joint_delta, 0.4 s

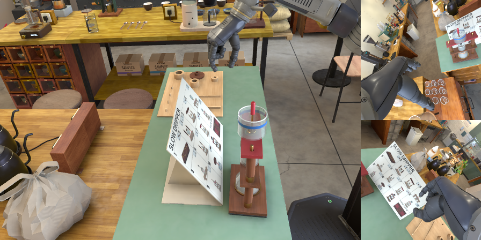R joints -58 80 70 98 -58 -82 -38, 546 -104 1200, 0 0 -100, 100 8 0, 20, tips 15 22 124, 15 72 125, 7 44 74, -10 41 65, -21 39 59. L joints 92 94 -42 110 98 -98 22, 362 369 1349, 0 0 -100, -100 0 0, 96, tips 15 12 123, 21 -106 124, 4 -106 125, -13 -107 122, -28 -104 102. Torso joints 737. Base. Camera 827 661 1613, -14 -79 -60, -97 24 -8

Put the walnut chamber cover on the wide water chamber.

R608473556550580484362499t500501500i500500500m500500500r500499501l500500500 L501498499502499501499500 T501 B500500500
